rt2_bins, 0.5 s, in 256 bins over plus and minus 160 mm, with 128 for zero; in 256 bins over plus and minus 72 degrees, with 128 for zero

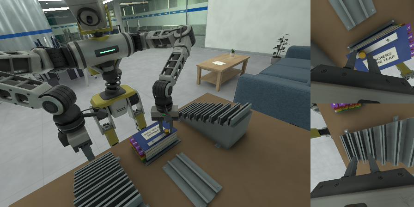R 427 -250 183, 0 0 -100, 100 1 0, 32. L 450 61 100, 0 0 -100, -68 -73 -1, 32. Base. Camera 823 -216 544, -71 45 -54, 59 80 -11

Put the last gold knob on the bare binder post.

0 128 128 128 128 128 128 181 128 128 128 128 128 234 181 128 128 128
